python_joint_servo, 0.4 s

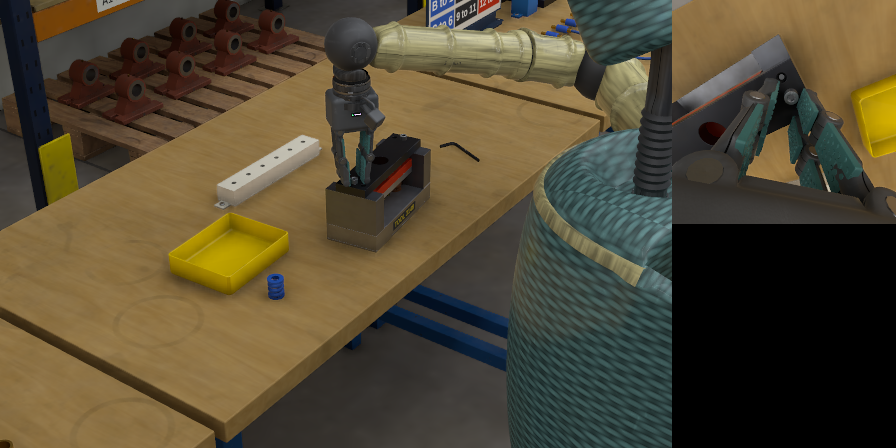R joints 89 38 104 108 94 103 -83, 690 -84 138, 0 0 -100, 44 90 0, 22. Torso joints 560. Base. Camera -605 1040 1051, 66 -55 -51, -65 -76 -3
arm.servo_j([1.550, 0.662, 1.821, 1.892, 1.633, 1.798, -1.452])
arm.gripper.move(0.022)
torso.move(0.560)
base.move(0.000, 0.000, 0.000)

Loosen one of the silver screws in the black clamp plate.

arm.servo_j([1.564, 0.683, 1.802, 1.916, 1.648, 1.787, -0.623])
torso.move(0.561)
